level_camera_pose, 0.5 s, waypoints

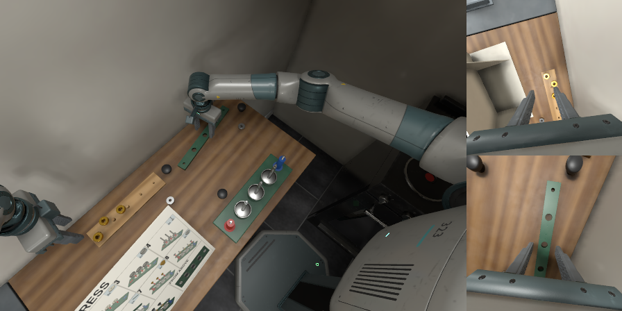R -66 827 485, 0 100 0, -86 0 50, 57. L -384 660 77, 1 100 0, -70 1 71, 50. Base. Camera 876, 5 91 41, 100 -6 0
R483707371500600500414500550057 L404665269501600500430501571050 B500500500

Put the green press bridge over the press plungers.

R483707371500600500414500550058 L400702269500600500424500565050
